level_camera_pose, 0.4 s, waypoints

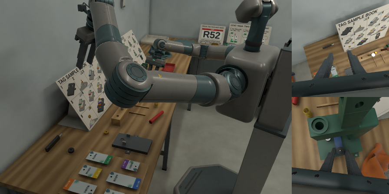R 46 688 1366, -22 93 -30, -81 0 59, 33. L -240 351 859, -37 91 21, 50 0 87, 49. Base. Camera 751, 1 51 86, 100 -3 0
R512672591478593470419500559033 L440588465463591521550500587049 B500500500

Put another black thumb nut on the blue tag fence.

L426594440465591524557500582049
